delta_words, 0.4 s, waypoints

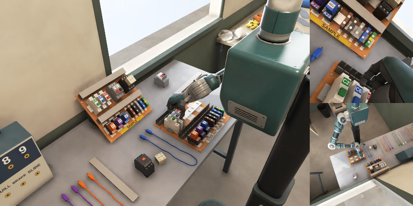R 78 803 851, -3 100 0, -76 -2 65, 31, tips 15 14 124, 15 76 126, 6 45 62, -10 43 55, -22 42 51. Base. Camera 883, -2 65 76, 100 3 0

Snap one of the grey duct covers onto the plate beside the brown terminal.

R up 14 tipaway 0 open 1t500500500i500502500m500498508r500498505l500498505 B500500500
